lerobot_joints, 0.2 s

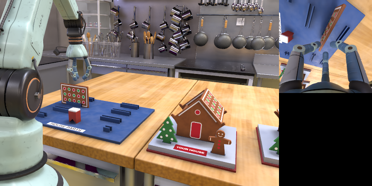R joints -24 23 89 -6 61 30, 480 198 157, 2 -3 -100, 100 -6 2, 30, tips 0 -23 147, 20 11 147, -20 12 146. Torso joints 287. Base. Camera -362 -467 385, 88 37 -28, 40 -92 3
{"j1.pos": -23.7, "j2.pos": 22.9, "j3.pos": 89.1, "j4.pos": -5.9, "j5.pos": 61.3, "j6.pos": 29.7, "grip.pos": 21, "thumb_x.pos": 0.0, "thumb_y.pos": -23.1, "thumb_z.pos": 146.8, "index_x.pos": 20.0, "index_y.pos": 11.3, "index_z.pos": 146.5, "middle_x.pos": -19.5, "middle_y.pos": 11.6, "middle_z.pos": 146.2, "t1.pos": 286.5, "forward.pos": 0.0, "left.pos": 0.0, "turn_left.pos": 0.0}

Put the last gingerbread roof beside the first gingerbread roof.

{"j1.pos": -24.8, "j2.pos": 25.5, "j3.pos": 87.1, "j4.pos": -3.5, "j5.pos": 60.9, "j6.pos": 26.1, "grip.pos": 21, "thumb_x.pos": 0.0, "thumb_y.pos": -22.6, "thumb_z.pos": 146.7, "index_x.pos": 19.7, "index_y.pos": 11.0, "index_z.pos": 146.5, "middle_x.pos": -19.6, "middle_y.pos": 11.7, "middle_z.pos": 146.2, "t1.pos": 286.5, "forward.pos": -0.2, "left.pos": 0.1, "turn_left.pos": 0.0}
